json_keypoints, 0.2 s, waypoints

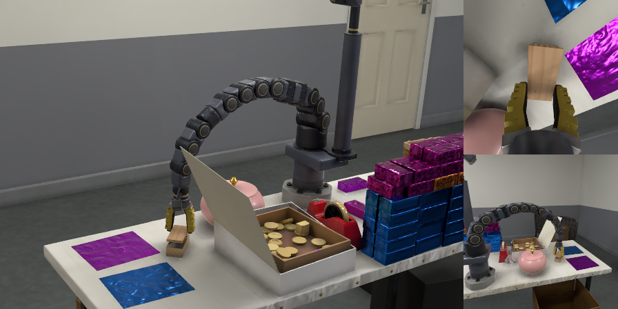R 527 94 62, 0 0 -100, 75 -66 0, 40. Camera 1398 1621 894, -53 -78 -33, -84 55 4
{"arm": {"points": [526.6, 94.1, 182.3, 504.6, 114.1, 62.3, 549.3, 74.4, 62.4]}}

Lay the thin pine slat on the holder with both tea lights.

{"arm": {"points": [525.3, 92.2, 171.3, 505.6, 110.2, 51.3, 545.8, 74.5, 51.4]}}
